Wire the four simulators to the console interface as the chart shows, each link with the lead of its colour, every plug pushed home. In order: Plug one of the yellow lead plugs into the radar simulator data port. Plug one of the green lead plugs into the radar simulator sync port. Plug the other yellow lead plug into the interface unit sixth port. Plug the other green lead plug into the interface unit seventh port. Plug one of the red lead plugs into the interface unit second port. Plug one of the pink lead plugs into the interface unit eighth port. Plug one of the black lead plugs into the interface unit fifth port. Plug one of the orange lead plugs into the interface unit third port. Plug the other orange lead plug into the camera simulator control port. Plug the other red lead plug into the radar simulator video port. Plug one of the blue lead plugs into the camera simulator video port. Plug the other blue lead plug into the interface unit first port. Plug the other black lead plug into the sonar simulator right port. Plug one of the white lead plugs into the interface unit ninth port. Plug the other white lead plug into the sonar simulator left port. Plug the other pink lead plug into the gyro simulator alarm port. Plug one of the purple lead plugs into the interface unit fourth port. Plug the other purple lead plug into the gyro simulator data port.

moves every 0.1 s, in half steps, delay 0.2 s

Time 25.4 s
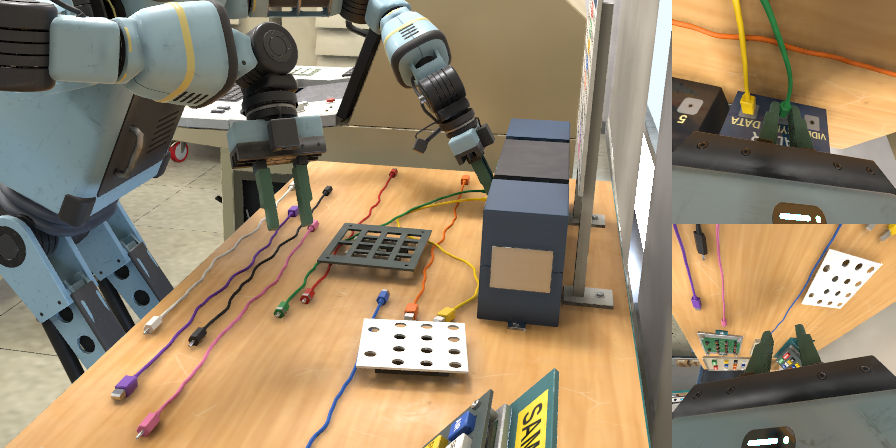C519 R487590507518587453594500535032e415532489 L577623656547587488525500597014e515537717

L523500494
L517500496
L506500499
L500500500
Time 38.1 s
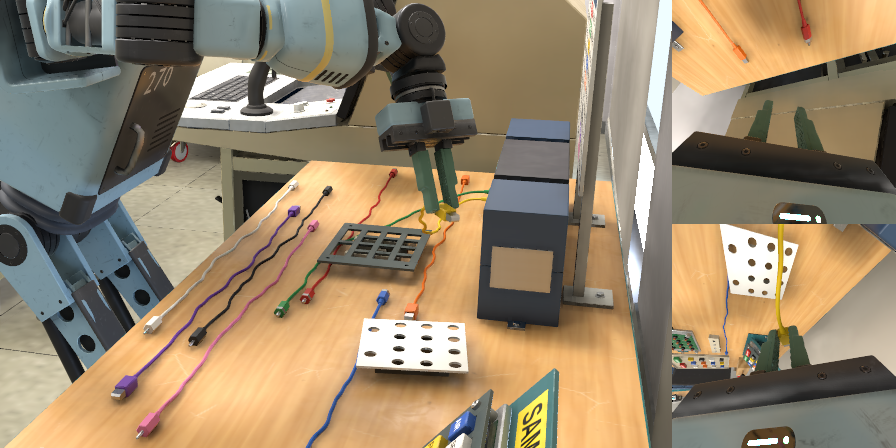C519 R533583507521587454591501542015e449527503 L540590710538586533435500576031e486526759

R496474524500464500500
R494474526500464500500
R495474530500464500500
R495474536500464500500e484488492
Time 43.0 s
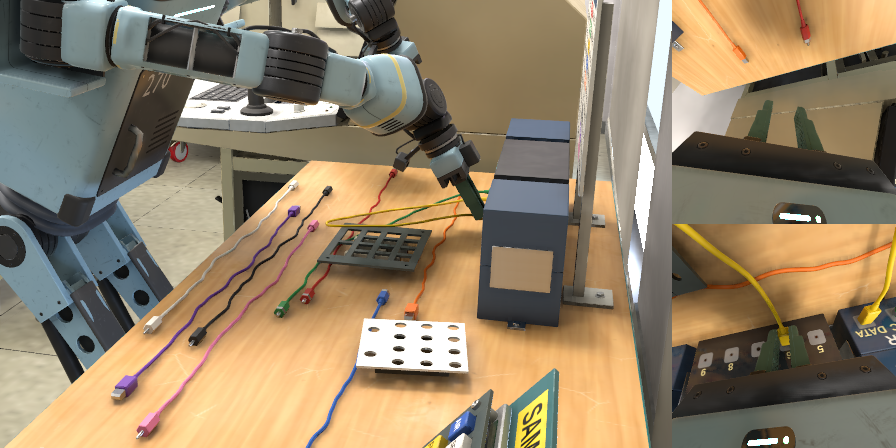C519 R564622615550586491522498597015e485551567 L539589710539586533435500576031e486525759

hold
hold
R517504494
R507504496
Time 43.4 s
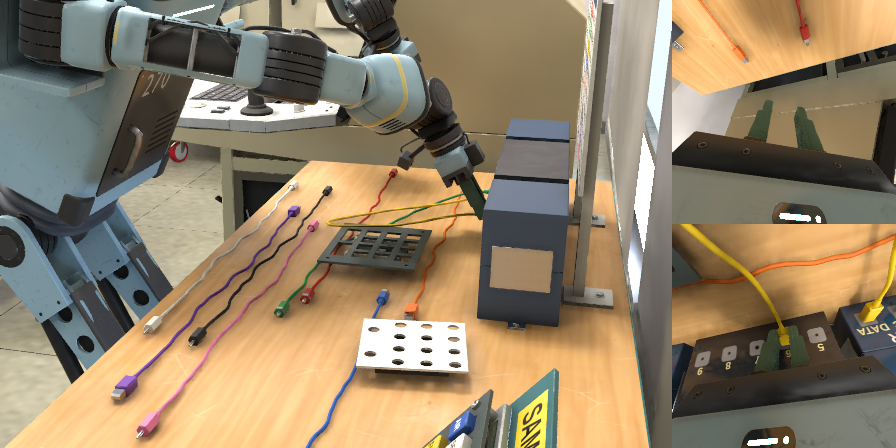C519 R565622614550586491522497598015e485551568 L539589710539586533435500576031e486525759

R505504497
hold
hold
hold
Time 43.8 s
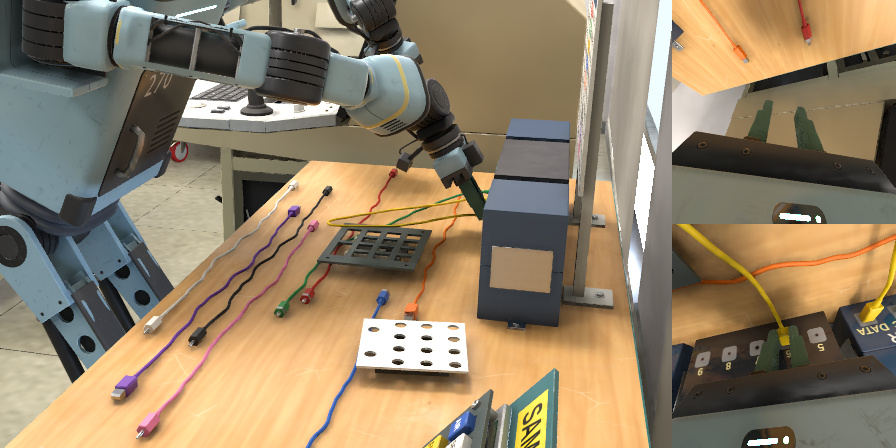C519 R565622614551585491522497598015e486551567 L539590710538586533435500576031e486525759

R511504495
R517504494
R525504492
R533504490
R534504487
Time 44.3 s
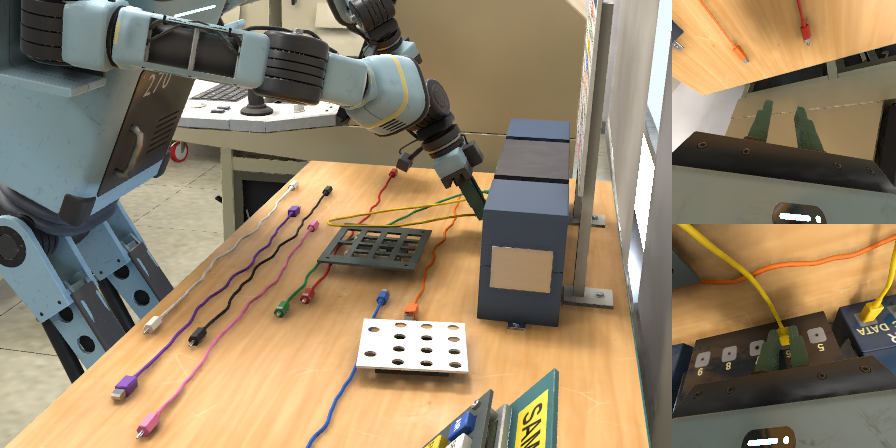C519 R565622614551586491522497598015e485551568 L539589710539586533435500576031e486525759

R530504488
R518506491
R507504494
R505504497
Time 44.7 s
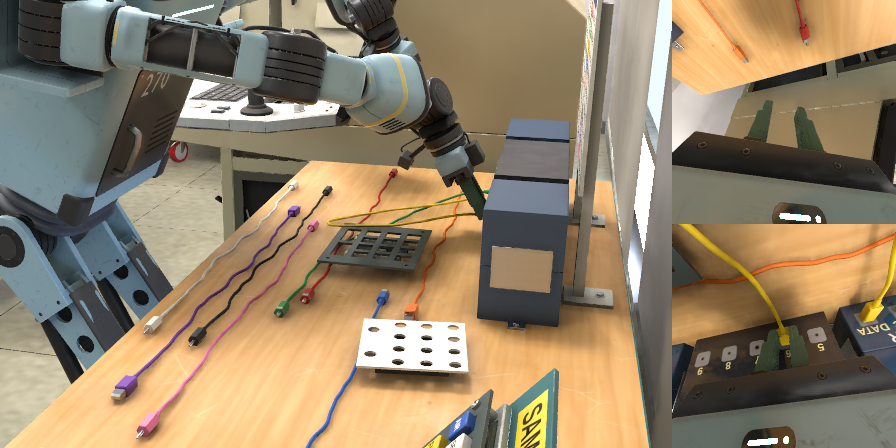C519 R565622614549587491522497597015e485551568 L539589710539586533435500576031e486525759

hold
hold
R511504495
R517504494
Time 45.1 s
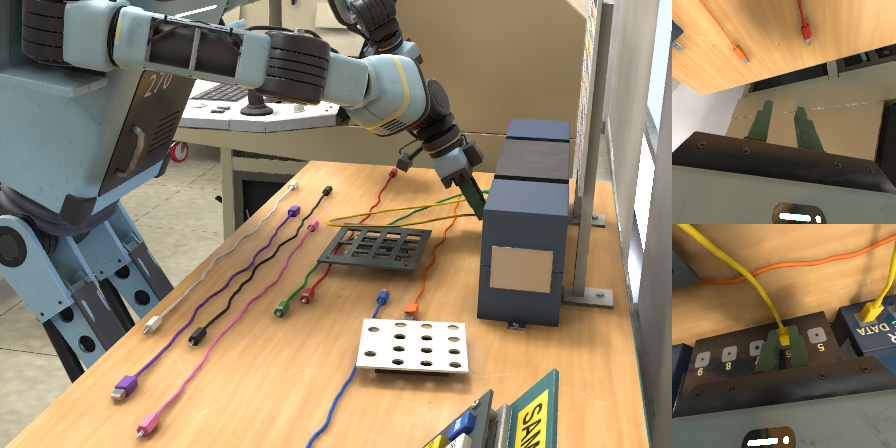C519 R565622614551585491522497598015e486551567 L539589710538586533435500576031e486525759

R527504491
R534504487
R536504487
R534504487
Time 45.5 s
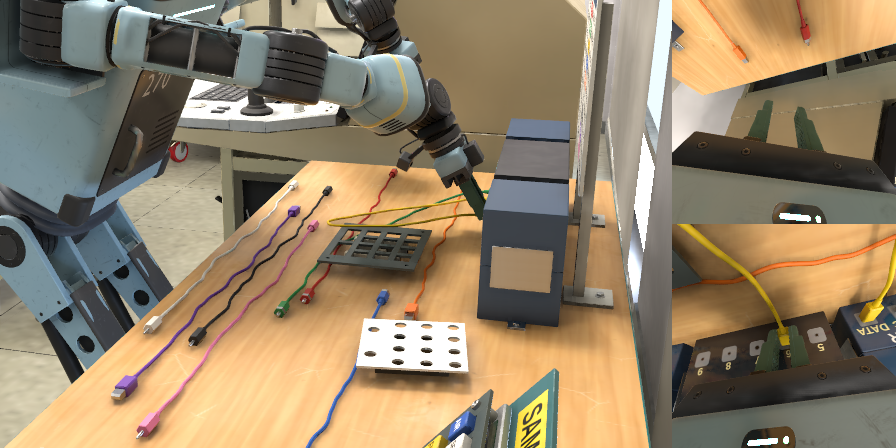C519 R565622614550586491522497597015e485551568 L539589710539586533435500576031e486525759

R520506491
R507506494
R505504497
R505504497
